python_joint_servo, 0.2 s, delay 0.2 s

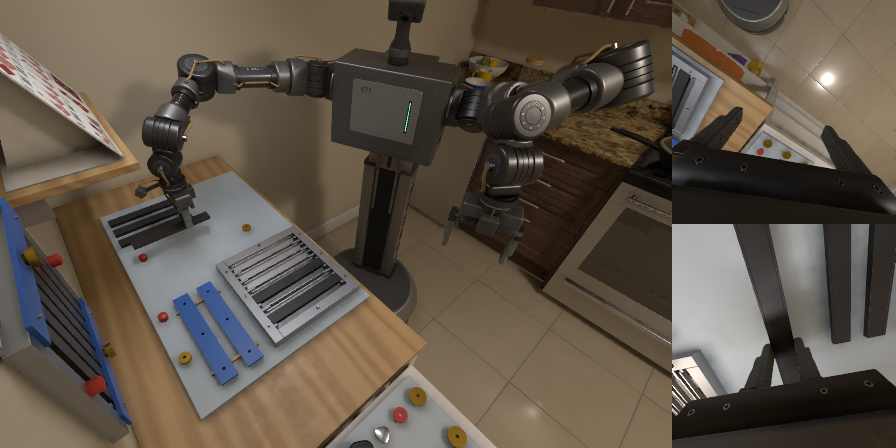R joints 101 44 -119 73 -70 14 -35, 585 -448 934, 1 2 -100, -42 -91 -2, 29. L joints 133 38 -131 102 -72 30 147, 517 345 1119, 0 0 -100, 0 100 0, 110. Torso joints 758. Base. Camera 1107 262 1621, -69 -28 -66, -41 91 4
right.servo_j([1.760, 0.766, -2.082, 1.282, -1.230, 0.247, -0.614])
right.gripper.move(0.029)
left.servo_j([2.322, 0.663, -2.282, 1.780, -1.259, 0.517, 2.560])
left.gripper.move(0.110)
torso.move(0.758)
base.move(0.000, 0.000, 0.000)

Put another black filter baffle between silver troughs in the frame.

right.servo_j([1.762, 0.715, -2.001, 1.542, -1.212, 0.183, -0.306])
right.gripper.move(0.020)
left.servo_j([2.326, 0.663, -2.282, 1.779, -1.262, 0.520, 2.558])
torso.move(0.756)
